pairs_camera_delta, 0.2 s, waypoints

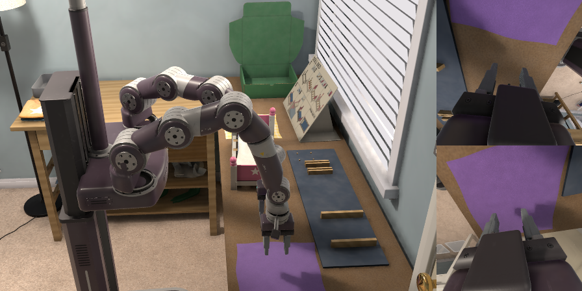R 179 319 1505, 3 86 50, 100 -4 0, 50. L 177 229 1658, 1 86 50, -100 2 -1, 50. Base. Camera 1876, -2 -86 -50

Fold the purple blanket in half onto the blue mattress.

R: position x=+0 y=+0 z=+0 rotation rx=-0.1 ry=+0.0 rz=+0.0 | L: position x=+1 y=+0 z=+0 rotation rx=-0.1 ry=+0.0 rz=+0.0 | base forward=+3 left=-47 turn_left=+0.1
